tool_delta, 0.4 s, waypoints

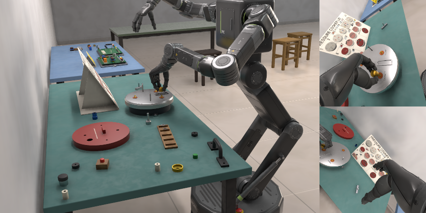R -88 251 1971, 0 100 0, -81 0 -58, 96, tips 15 -12 123, 21 106 124, 4 106 125, -13 107 122, -28 104 102. L -17 495 1632, 0 100 0, 73 0 -68, 17, tips 15 -29 124, 24 -61 126, 6 -62 125, -10 -42 56, -22 -42 51. Base. Camera 609, -2 34 94, 100 5 0

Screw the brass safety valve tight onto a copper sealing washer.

R499500500500500500500t500500500i500500500m500500500r500500500l500500500 L501499518500500500486t501490498i499505499m500506498r501501501l501501501 B500500500
